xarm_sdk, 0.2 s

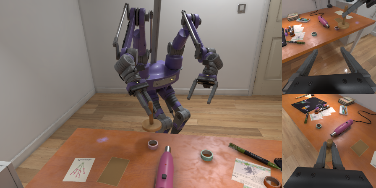R 561 -544 122, 78 -1 -62, 0 -100 1, 15. L 576 -289 97, 31 -81 -50, -93 -35 0, 80. Camera 1058 -891 464, -78 48 -40, 55 83 -7
right.set_servo_cartesian([561.1, -543.8, 122.2, 179.4, -51.6, 0.3])
right.set_gripper_position(158)
left.set_servo_cartesian([575.6, -289.3, 97.1, -179.8, -59.7, -69.4])
left.set_gripper_position(850)

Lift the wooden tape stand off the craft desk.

right.set_servo_cartesian([571.3, -497.3, 128.2, 179.4, -51.6, 4.3])
right.set_gripper_position(1)
left.set_servo_cartesian([575.6, -289.2, 97.2, -179.8, -59.7, -69.4])
